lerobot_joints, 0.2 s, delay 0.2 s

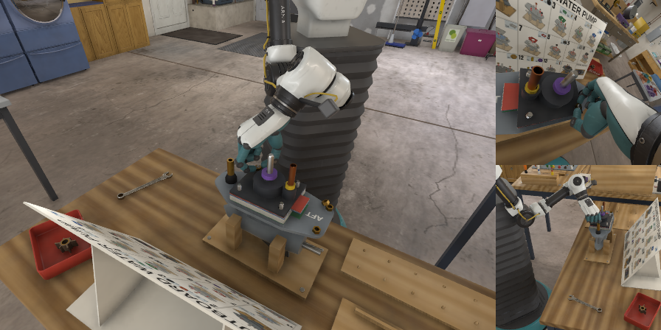R joints 16 0 95 -37 -101 70, 444 -334 194, 0 0 -100, 16 -99 0, 4, tips 18 33 105, 19 60 108, 7 44 71, -9 40 63, -22 39 57. Torso joints 450. Base. Camera 892 -458 562, -77 18 -61, 21 98 1
{"j1.pos": 16.3, "j2.pos": 0.1, "j3.pos": 95.1, "j4.pos": -37.5, "j5.pos": -101.4, "j6.pos": 70.0, "grip.pos": 4, "thumb_x.pos": 18.1, "thumb_y.pos": 33.4, "thumb_z.pos": 105.3, "index_x.pos": 18.9, "index_y.pos": 59.9, "index_z.pos": 108.4, "middle_x.pos": 6.6, "middle_y.pos": 43.9, "middle_z.pos": 71.4, "ring_x.pos": -9.5, "ring_y.pos": 39.9, "ring_z.pos": 63.3, "little_x.pos": -21.7, "little_y.pos": 39.2, "little_z.pos": 57.2, "t1.pos": 449.6, "forward.pos": 0.0, "left.pos": 0.0, "turn_left.pos": 0.0}

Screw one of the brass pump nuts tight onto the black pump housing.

{"j1.pos": 7.3, "j2.pos": 8.0, "j3.pos": 108.8, "j4.pos": -16.6, "j5.pos": -88.3, "j6.pos": 39.9, "grip.pos": 2, "thumb_x.pos": 17.6, "thumb_y.pos": 35.8, "thumb_z.pos": 106.3, "index_x.pos": 18.7, "index_y.pos": 56.7, "index_z.pos": 108.2, "middle_x.pos": 6.6, "middle_y.pos": 44.0, "middle_z.pos": 74.5, "ring_x.pos": -9.5, "ring_y.pos": 39.9, "ring_z.pos": 66.6, "little_x.pos": -20.8, "little_y.pos": 39.2, "little_z.pos": 59.4, "t1.pos": 449.6, "forward.pos": 0.1, "left.pos": 0.0, "turn_left.pos": 0.0}
